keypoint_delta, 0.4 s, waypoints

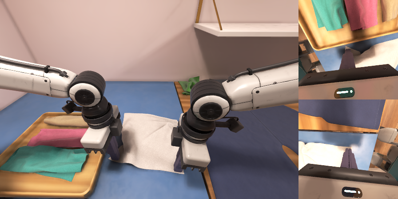R 90 392 188, -7 100 1, -12 0 -99, 0. L -113 392 224, 6 100 0, 10 0 99, 0. Base. Head 8 36. Camera 407, 0 59 81, 100 0 0

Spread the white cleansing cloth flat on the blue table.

R506501498502500504502500494 L502501482493499505504499496 B500500500 E500500
